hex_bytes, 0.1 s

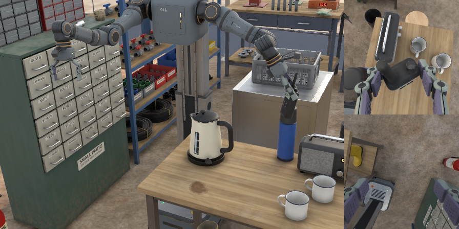R -495 668 1784, 1 98 -21, -97 5 22, 106. L 458 687 1584, 51 83 -23, -31 -7 -95, 57. Camera 1941, -2 43 90, 100 4 0

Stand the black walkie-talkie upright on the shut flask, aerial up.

8008008008008008000008707AA7D38637E07818B6
